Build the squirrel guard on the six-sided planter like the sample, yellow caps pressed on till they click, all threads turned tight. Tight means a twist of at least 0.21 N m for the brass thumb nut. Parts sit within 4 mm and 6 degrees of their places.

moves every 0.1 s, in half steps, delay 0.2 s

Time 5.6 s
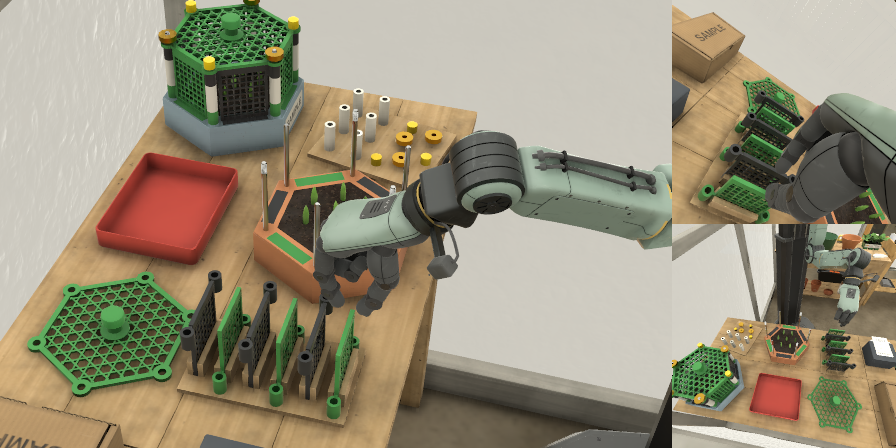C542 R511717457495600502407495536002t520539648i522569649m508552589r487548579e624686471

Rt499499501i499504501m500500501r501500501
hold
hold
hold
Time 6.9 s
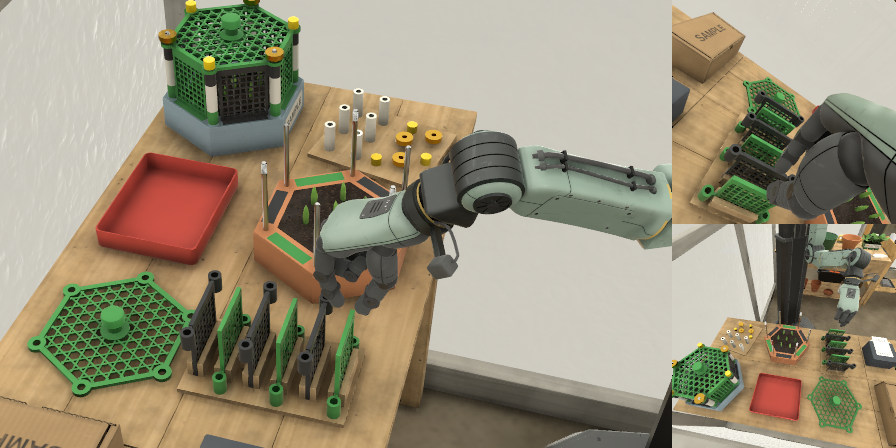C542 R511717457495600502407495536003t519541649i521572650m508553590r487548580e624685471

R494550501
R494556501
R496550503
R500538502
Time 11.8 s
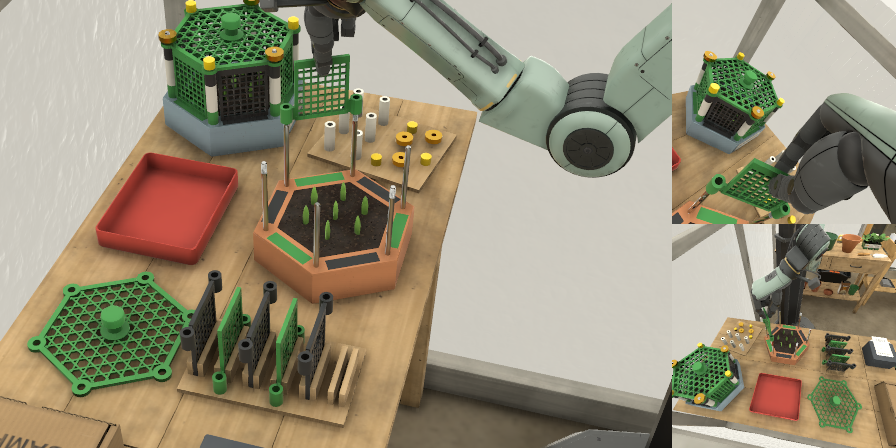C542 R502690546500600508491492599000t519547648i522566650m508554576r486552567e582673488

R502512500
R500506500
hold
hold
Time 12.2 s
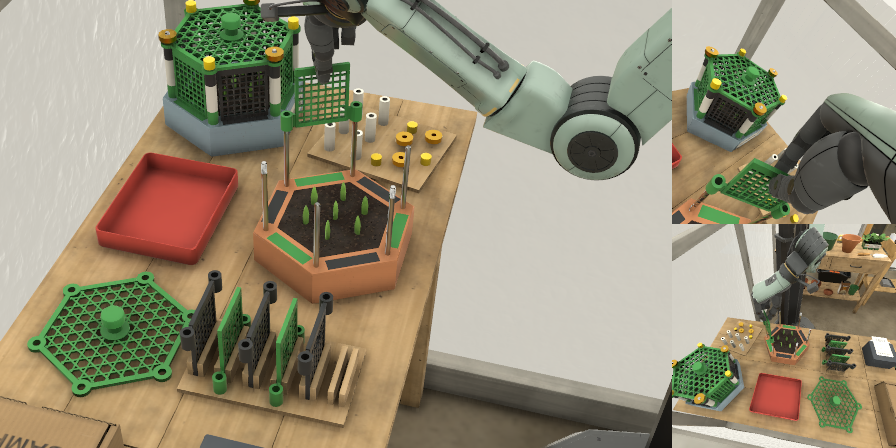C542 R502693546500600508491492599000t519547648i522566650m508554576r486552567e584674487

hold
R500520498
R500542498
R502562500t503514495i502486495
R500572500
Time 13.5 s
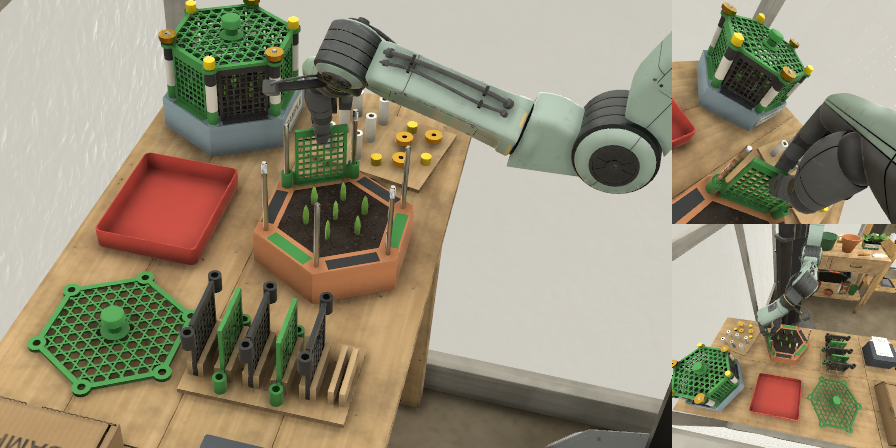C542 R502720546500600508491492599000t519547648i522567650m508554576r486552567e590677485

R500500500
hold
Rt502507498i501493498
R500502500t499500500i500499500
Rt500499500i500501500
R500500500
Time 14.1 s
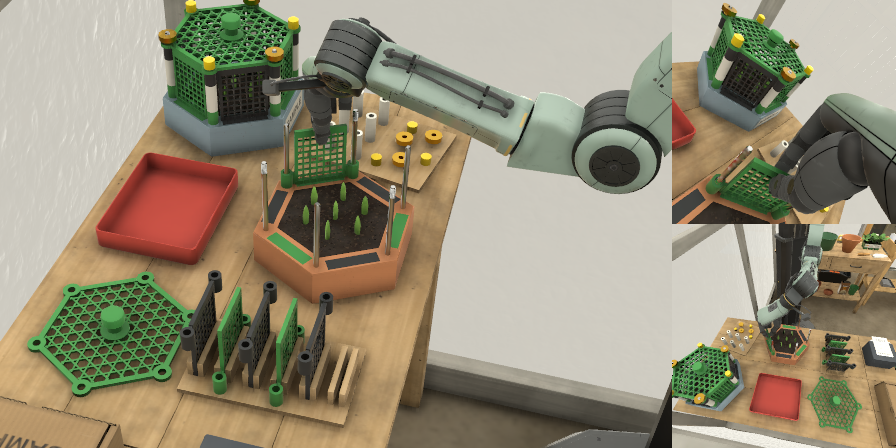C542 R502720546500600508491492599000t519546648i522568651m508554576r486552567e590677485

R500486500t501499500i500501500
R500460500i500501500
R498436486500492500500t500495500i499505500m500500501r500500501
R495422458500476500500t500493500i499506500m500500502r500498506
R492436426500466500500m500499508r500499506
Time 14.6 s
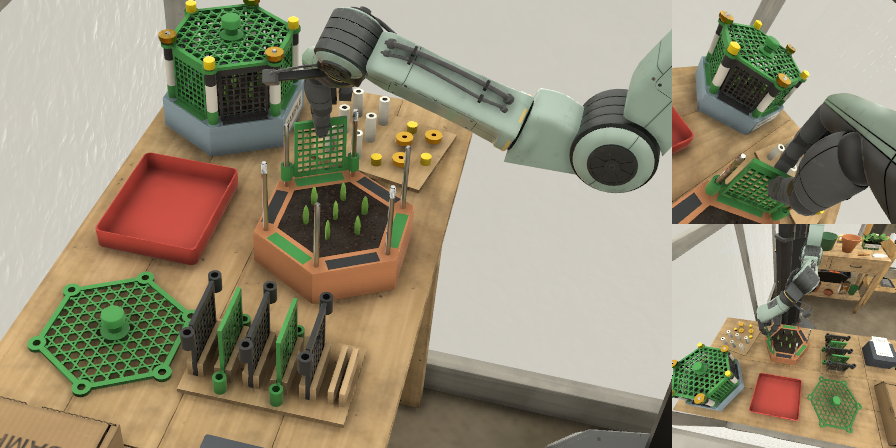C542 R502714546500600508490492599000t519544648i522569650m508554576r486552567e590677485

R489470400498462500500m500499505r501499506
R487500385498460498500m500499508r501499506
R486512381498460498500m500500506r500499505
R484514381498460498500m500500506r500499504
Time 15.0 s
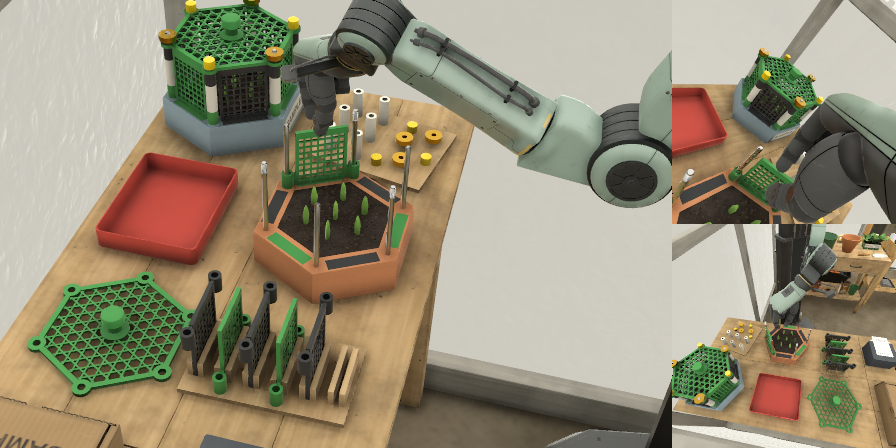C542 R500703528497600508465492593007t519538648i521575651m508553582r486550574e593679481

R484516381498460500500
R486518381498460500500m500500502r500499502
R486516381498460500500
R485516383498460498500
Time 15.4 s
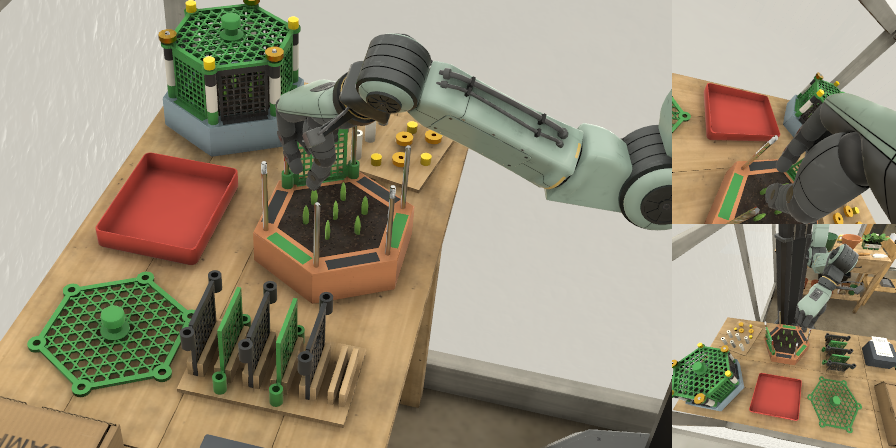C542 R496706502496600506438492578007t519538648i521575651m508552589r487549579e600681474

R485518383496460499500
R486532389496460499500
R488554401498462498500
R492566426498468500500
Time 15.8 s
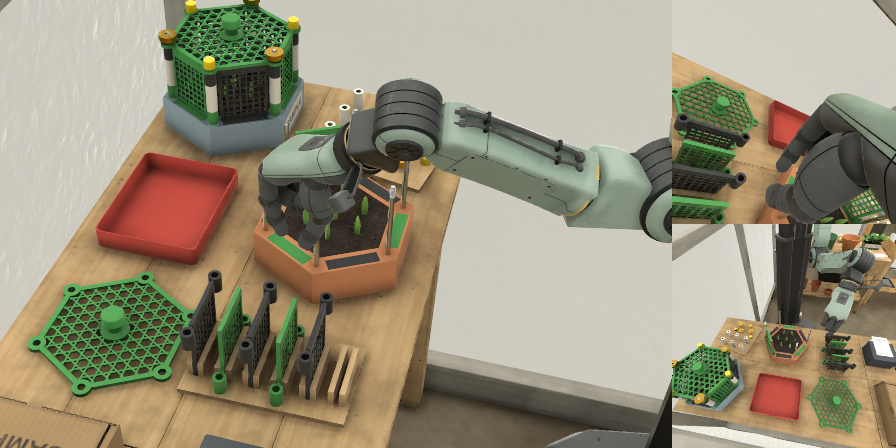C542 R493710476495600504417494556007t519538648i521575651m508552589r486548580e604682470

R496568464496478501500
R498550490496486501500
R500524500
hold
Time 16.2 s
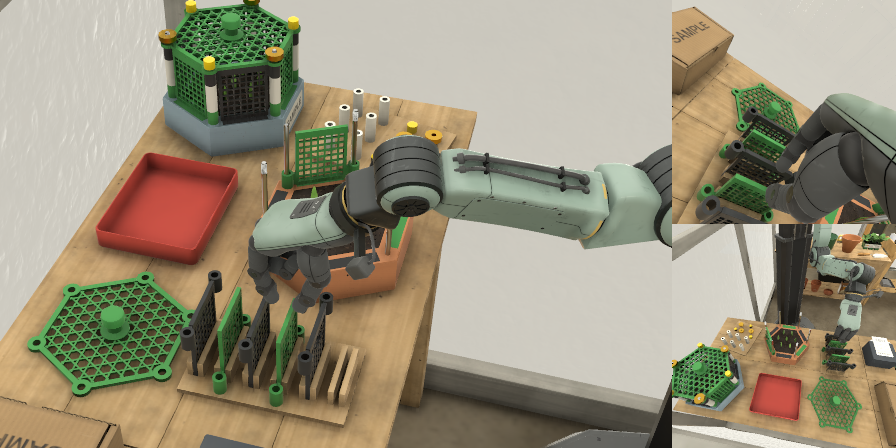C542 R492723462496600503407495537007t519538648i521575651m508552589r486548580e607683468

hold
hold
R500516498i500498499
R500530498t501504499i501494498m500500499r500500499
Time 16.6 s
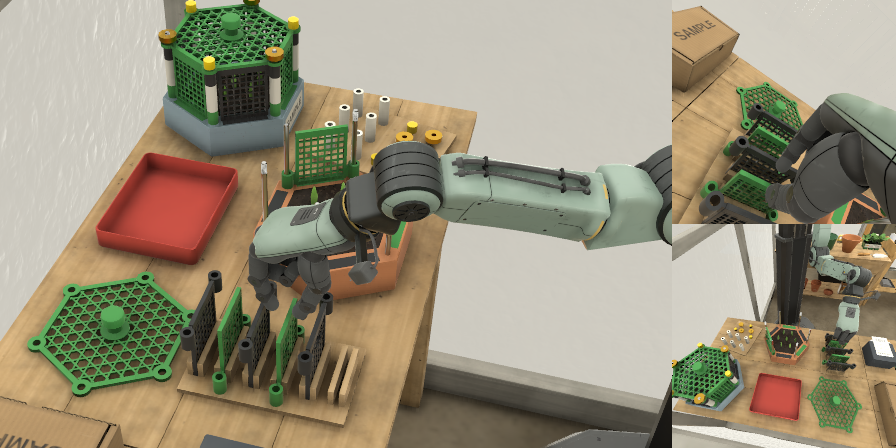C542 R492725463495600502407495536007t519538648i521575651m508552589r486548580e608683469

R500536500t500501500i500498500m499500500r500500499
R500532500t500501500
R500520500t501505499i501496499m500500498r500500498
Rt500500501i500501500m500500501r500500501
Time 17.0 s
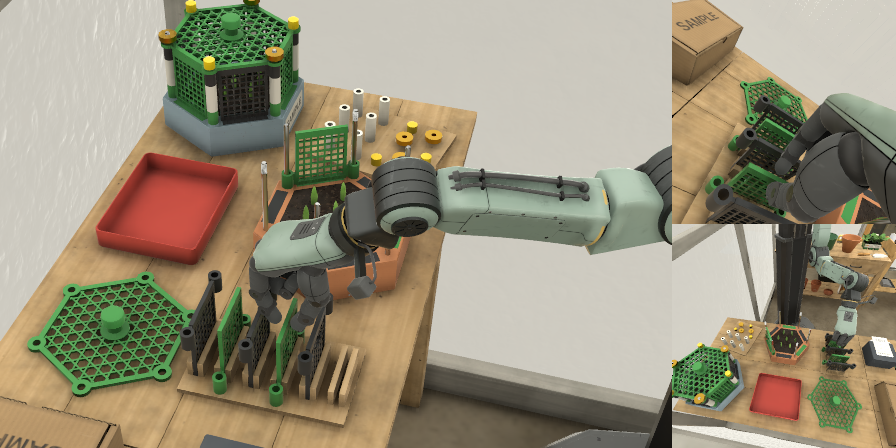C542 R491731462495600502407495536003t520540648i521571650m508552589r486548579e608683469

Rt500500501i500501500m500500501r500500501
hold
Rt500501500
Rt500505500i500497501
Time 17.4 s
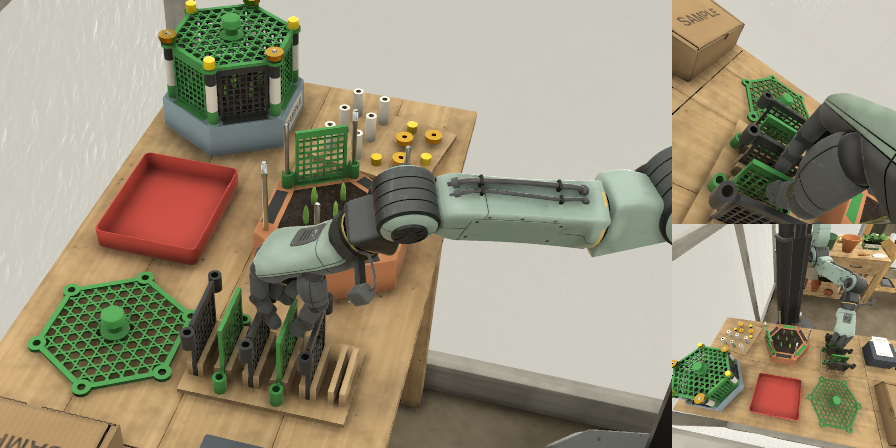C542 R491732462495600502407495536003t520540649i522572650m508552590r486548580e609684469

Rt500506500
Rt499506500i500495500
Rt500506500i501493500
Rt500501500
Rt501506497i501493497m500500499r500500499
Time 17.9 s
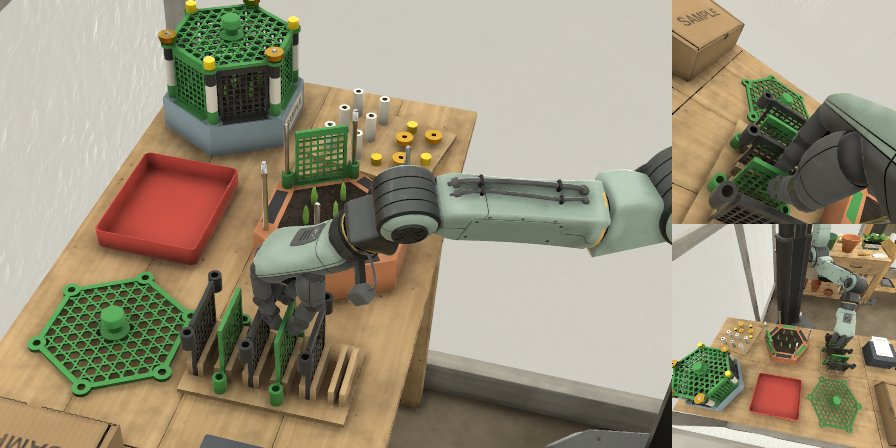C542 R491732462495600502407495536000t519546649i521568651m508552590r486548580e609684469

Rt501512495i502488495m500500496r500500497
R500496498t502518493i503486493r500500496
R500474498m500500496
R500448502500498500500m501500496r500500497
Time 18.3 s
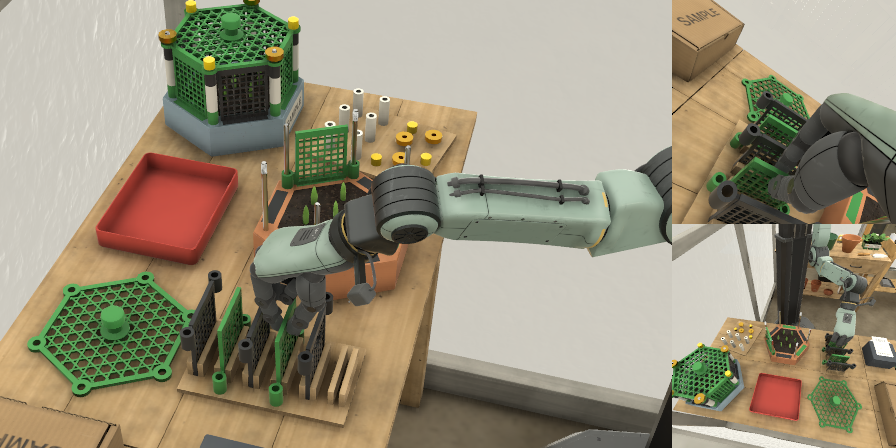C542 R491732462495600502407495536000t519547648i522566650m508553587r486548578e609684469

R501420508500482500500t502515495i502484494r500500497
R501400518500462500500m500500496r500500497
R500396536500454500500m500500496r500501497
R499404555500452498500t502514495r500501497
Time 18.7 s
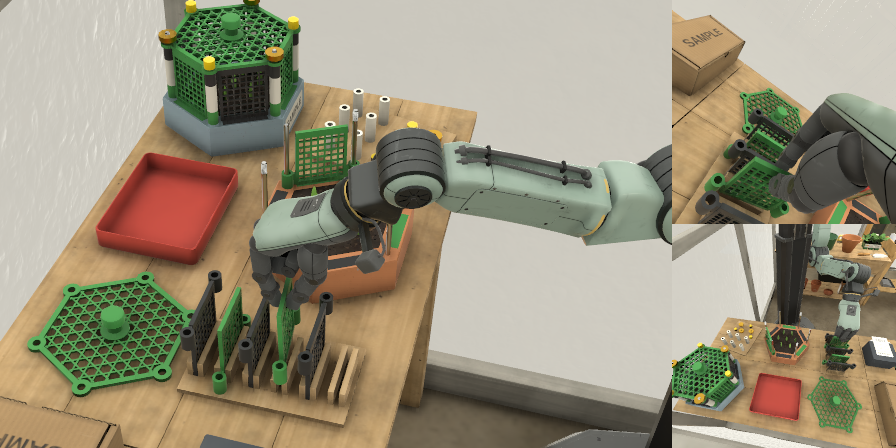C542 R492719463495600501404495527000t520548648i523567650m508553583r486548574e608683469

R500416573500450498500m500500497r500501497
R498424587500450500500m500501497r500501497
R498436598500450500500
R499444606500450498500
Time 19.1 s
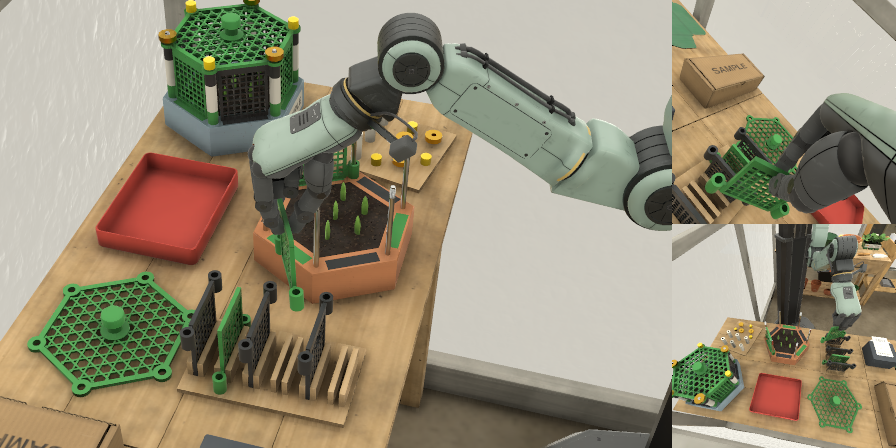C542 R492699476495600500401495490000t520548648i522567650m508553578r486549570e602682474

R500450608500450498500m500501499r500502499
R501456605500452498500
R502476583500462500500
R501498553500474500500
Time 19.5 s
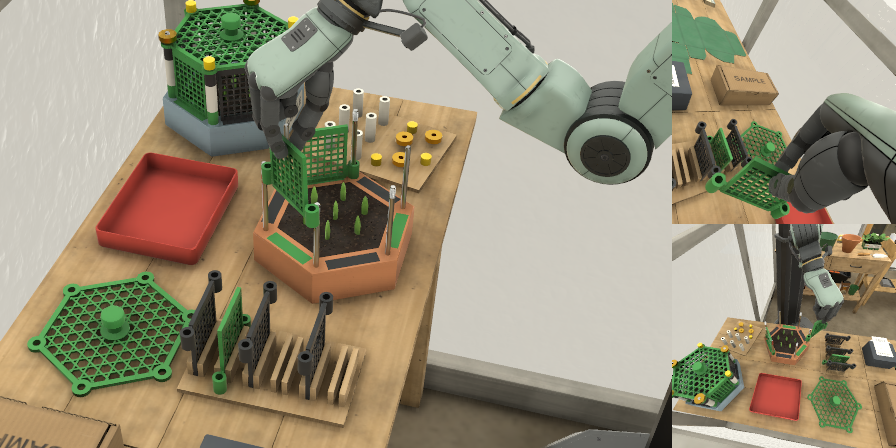C542 R491686499495600498412495453000t520548648i522567650m508554576r486551568e588676488

R500504524500486498500
hold
hold
hold
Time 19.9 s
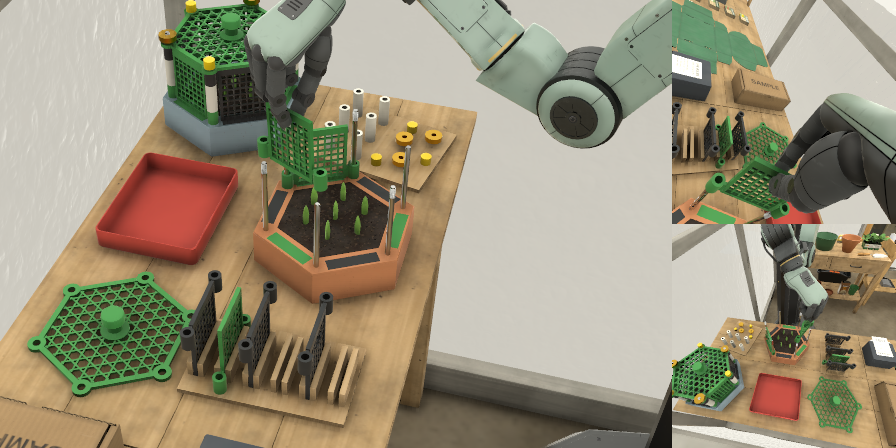C542 R492685509496600496421494438000t520548648i522567650m508555576r486552568e582670498

R502510498501506506500
R506516497500510510500
R506518497
R502516500
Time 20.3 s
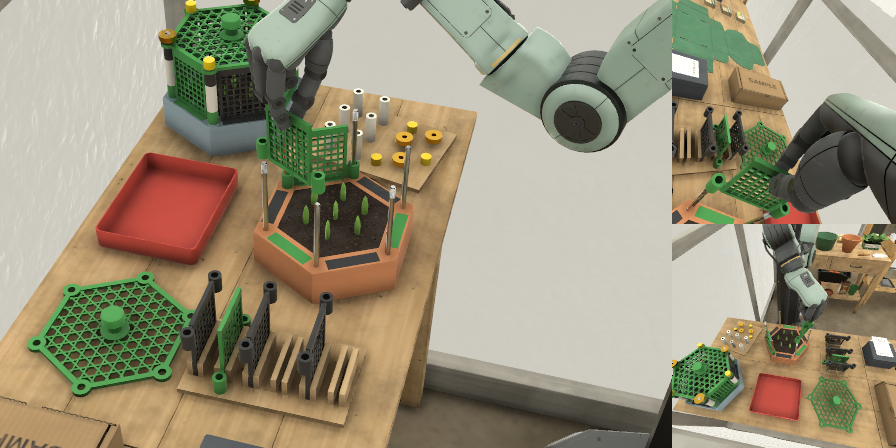C542 R492687509493600497420493441000t520548648i522567650m508555576r486552568e583671497

R500518500
R500518500
R500516500
R500514500
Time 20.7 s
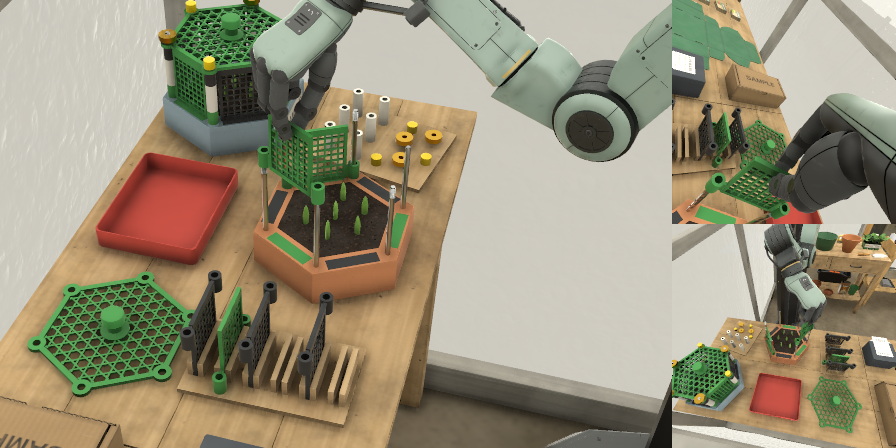C542 R492690508492600497419491442000t520548648i522567650m508555576r486552568e586673495

R500510500
hold
R500500500t503514495
hold
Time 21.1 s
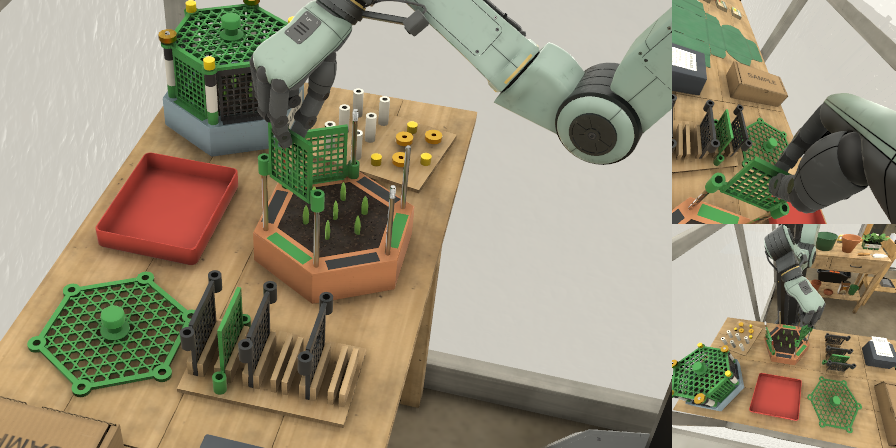C542 R492693508492600497419491442000t520548648i522567650m508555576r486552568e587674495

R500502500
R502520498
R502542498
R500560500
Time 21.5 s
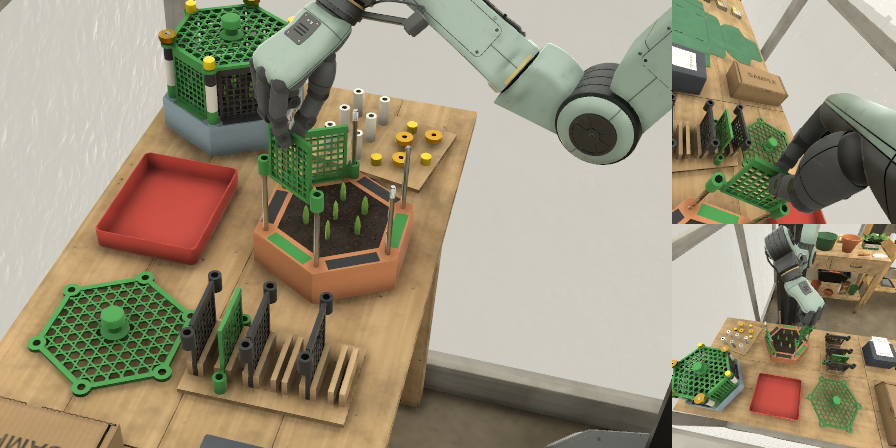C542 R492694509491600497419491442000t520548648i522567650m508555576r486552568e587674495

R500570500
R500574500
R502572500
R502560500
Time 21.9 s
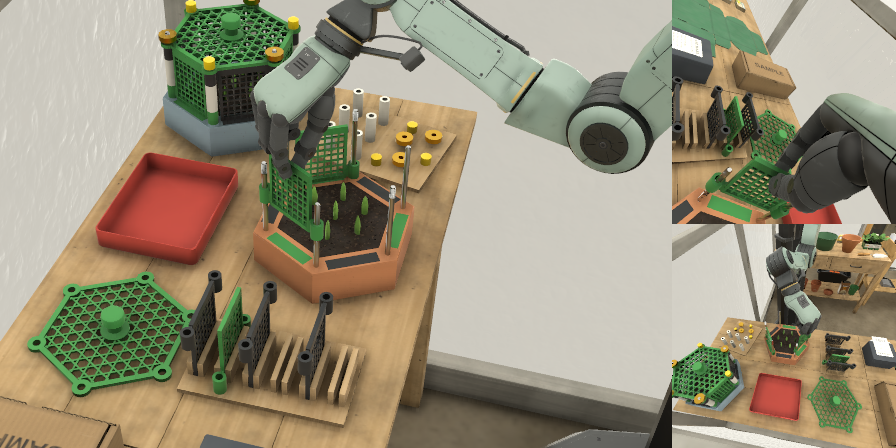C542 R492708508492600496419491442000t520548648i522567650m508555576r486552568e591676493

R500542500
R500520500
hold
R500500500
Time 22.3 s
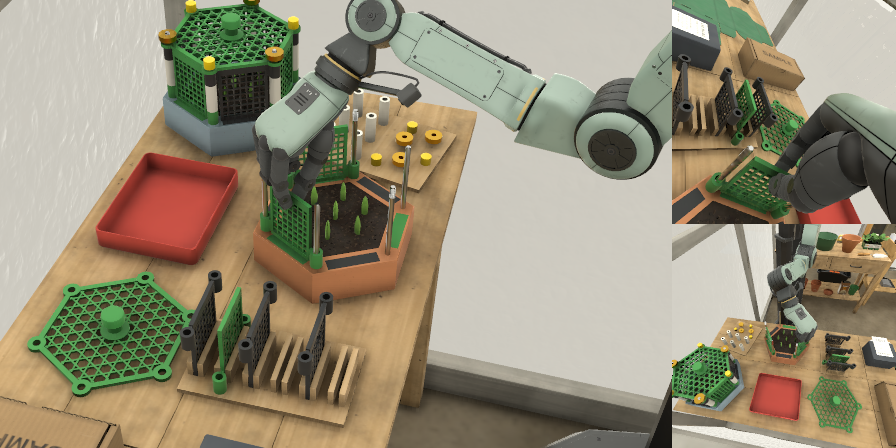C542 R492720508492600496419491442000t520548648i522567650m508555576r486552568e593677492

hold
Rt503511497i502488496
Rt501504499i500496499
Rt500499500i500501500
hold
R500496500t500499500
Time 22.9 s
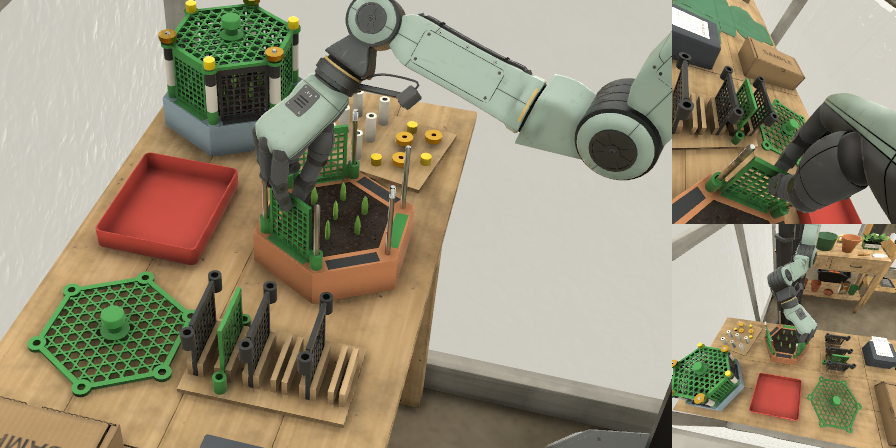C542 R492720508492600497419491442000t520547648i522567651m508555576r486552568e593677492

R500476500i500501500
R499450496500504500500t500497500i499503500
R496426487500518500500t500492499i499507499m500498503r500498503
R487416470500534498500t500493500m500499504r500499506
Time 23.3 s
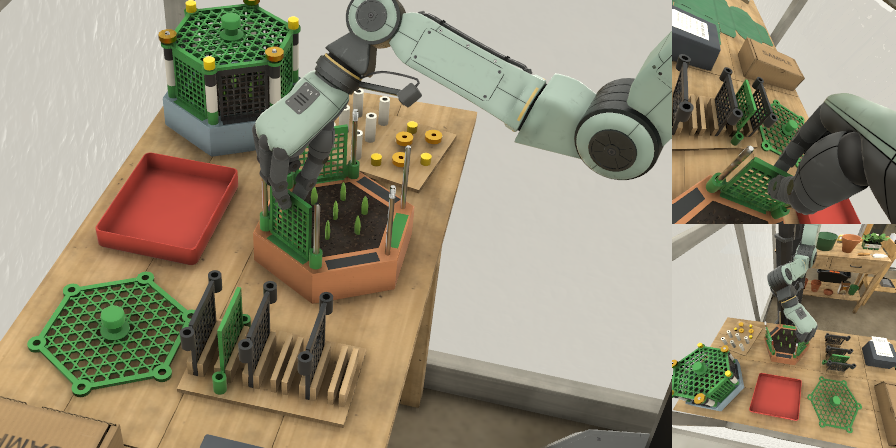C542 R492718508491600497419491442000t520545649i522569651m508555576r486552568e593677492

R474440440500544498500i499503500m500499509r500499506
R461474413500548498500m500501506r500499507
R456504404500550498500m500500504r500499506
R456524404500550498500m500500503r500498505
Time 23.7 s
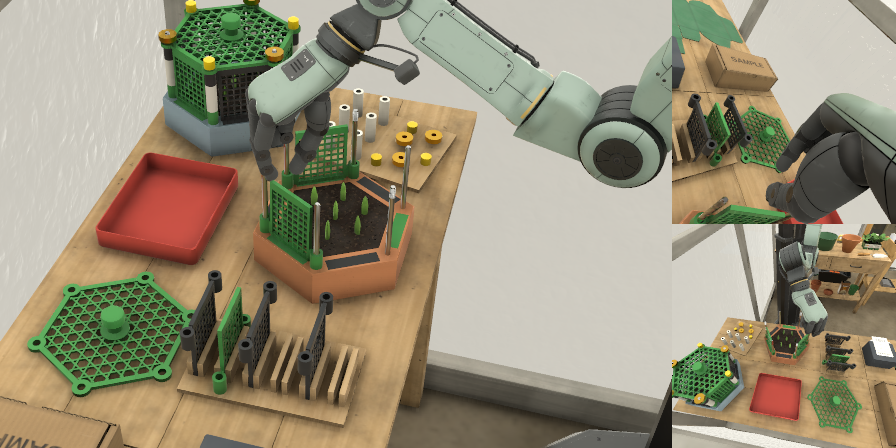C542 R489702501492600498408492462007t519538648i521575650m508553581r486551573e594678487

R461536409500548498500m500500503
R464540417498546500500
R465554427498546500500m500500502
R471572438500546500500
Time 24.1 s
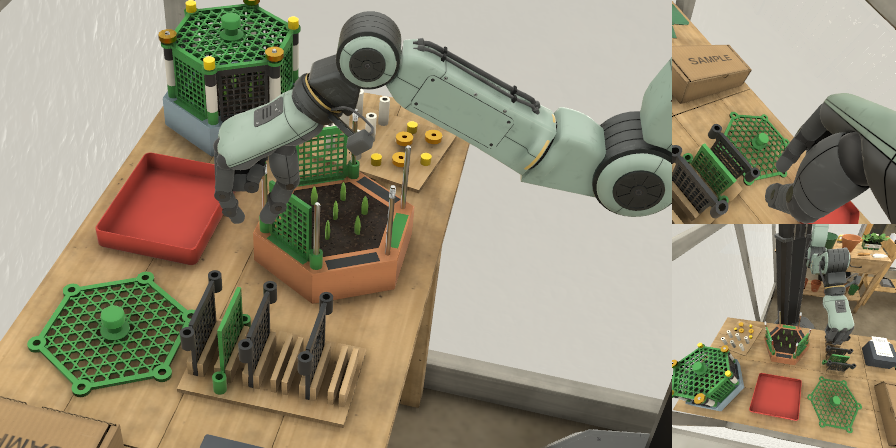C542 R480706481494600501400494499007t519538649i521575650m508553587r486548579e594679476

R481574461500536500500m500499502
R493564483500522500500
R499540496500510500500
hold
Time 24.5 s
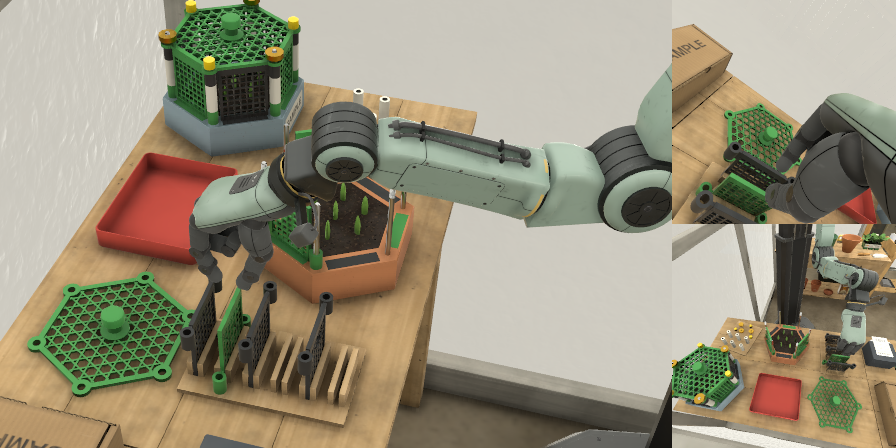C542 R473720467495600502405495532007t520538649i521575650m508553589r486548580e591678469

hold
R500502500500500500500
R500502500
hold
